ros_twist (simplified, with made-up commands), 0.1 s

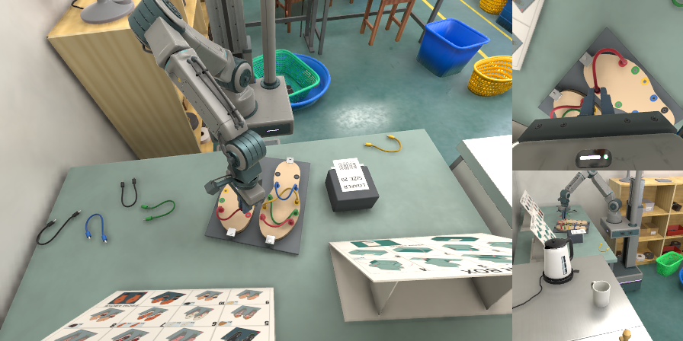R 564 7 884, 10 -14 -99, -85 -52 -1, 10. Camera 884 64 1516, -57 -2 -82, 8 99 -8

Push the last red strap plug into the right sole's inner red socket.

twist: {linear: {x: -0.009, y: 0.033, z: -0.003}, angular: {x: -0.79, y: -0.60, z: 0.42}}
gripper: {position: 0.001}
